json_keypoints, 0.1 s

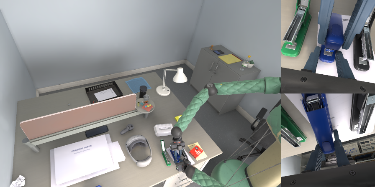R 832 109 62, -18 50 -85, -94 -34 0, 28. L 827 124 17, 26 -70 -67, -94 -35 0, 35. Base. Camera 1187 808 1345, -1 -74 -68, -100 -5 7
{"right": {"points": [853.8, 49.4, 163.8, 854.3, 117.0, 61.9, 809.7, 100.7, 61.9]}, "left": {"points": [795.8, 208.4, 96.6, 800.7, 114.8, 16.6, 852.4, 134.0, 16.5]}, "base": [0.0, 0.0, 0.000]}

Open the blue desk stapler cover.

{"right": {"points": [865.1, 19.6, 192.0, 862.3, 91.9, 93.9, 821.1, 76.9, 93.7]}, "left": {"points": [795.1, 209.0, 96.7, 804.7, 117.2, 16.7, 847.3, 133.1, 16.6]}}
